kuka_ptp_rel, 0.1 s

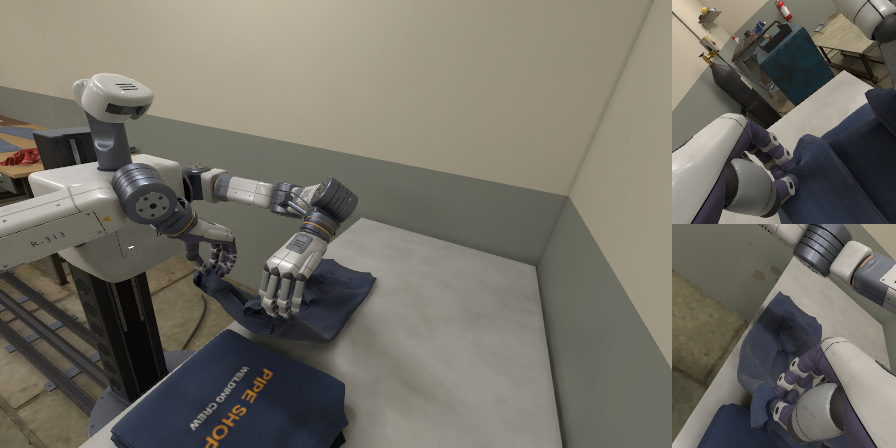R joints 112 48 -88 112 123 -67 -20, 429 -84 249, -1 0 -100, 9 100 -1, 1, tips 15 43 122, 20 58 125, 4 59 125, -13 53 122, -28 55 109. L joints 90 6 -62 54 111 -77 -47, 608 -100 245, -3 -25 -97, 8 97 -25, 0, tips 16 -44 122, 21 -59 125, 5 -58 125, -13 -54 122, -28 -55 109. Torso joints 583. Base. Camera 857 -455 615, -35 83 -42, 90 42 8

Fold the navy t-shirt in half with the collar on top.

R: PTP_REL {A1 0.06, A2 -0.64, A3 0.11, A4 -0.22, A5 -0.15, A6 0.32, A7 0.42}
R: GRIP(0.0)
L: PTP_REL {A1 0.05, A2 0.69, A3 -0.08, A4 0.42, A5 0.48, A6 0.04, A7 0.14}
L: GRIP(0.3)
